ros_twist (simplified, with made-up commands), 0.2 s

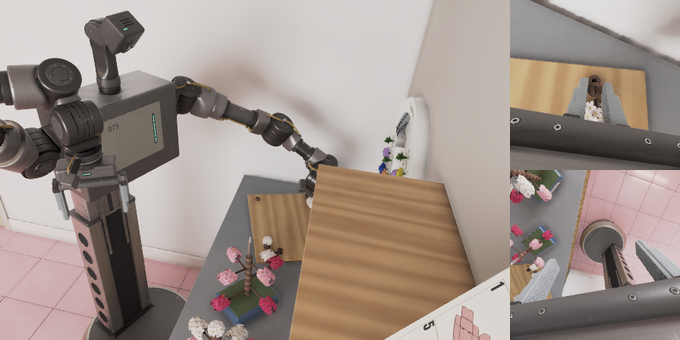R 363 -283 540, 0 0 -100, -60 -80 0, 110. L 394 688 63, -38 55 -74, 82 57 0, 21. Base. Camera 1014 -626 1086, -48 69 -54, 80 60 5

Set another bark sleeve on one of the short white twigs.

right_twist: {linear: {x: 0.000, y: 0.000, z: 0.000}, angular: {x: 0.00, y: 0.00, z: 0.00}}
right_gripper: {position: 0.110}
left_twist: {linear: {x: -0.031, y: 0.054, z: -0.052}, angular: {x: 0.00, y: 0.00, z: 0.00}}
left_gripper: {position: 0.016}
cmd_vel: {linear: {x: 0.000, y: 0.000}, angular: {z: 0.00}}
